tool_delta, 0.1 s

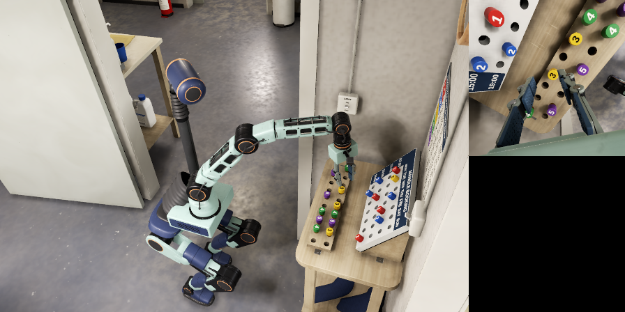R 330 1224 1131, 13 99 -4, -92 10 -39, 45. Base. Camera 2115, -7 68 73, 100 10 0

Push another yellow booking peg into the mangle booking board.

R492509523491492500500 B500500500
